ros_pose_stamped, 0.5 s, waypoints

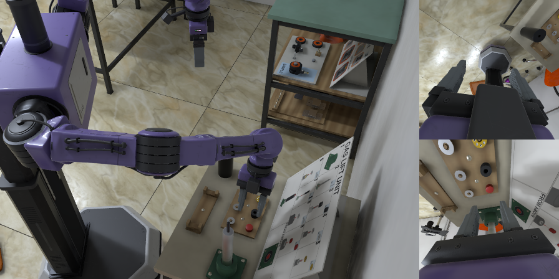R 573 -237 102, -16 -32 -93, 90 -43 0, 44. L 449 163 351, 0 0 -100, 0 -100 0, 94. Base. Camera 429 -909 1106, 3 68 -73, 100 -6 -1
right_pose: {position: {x: 0.5730, y: -0.2374, z: 0.1017}, orientation: {x: 0.832, y: 0.525, z: -0.154, w: 0.095}}
right_gripper: {position: 0.0443}
left_pose: {position: {x: 0.4492, y: 0.1632, z: 0.3507}, orientation: {x: 1.000, y: 0.000, z: 0.000, w: 0.000}}
left_gripper: {position: 0.0940}
base: {forward: 0.0000, left: 0.0000, turn_left: 0.000}

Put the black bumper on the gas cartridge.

right_pose: {position: {x: 0.5962, y: -0.2016, z: 0.0600}, orientation: {x: 0.845, y: 0.534, z: -0.001, w: 0.001}}
left_pose: {position: {x: 0.4492, y: 0.1630, z: 0.3508}, orientation: {x: 1.000, y: 0.000, z: 0.000, w: 0.000}}
base: {forward: 0.0002, left: 0.0000, turn_left: 0.000}
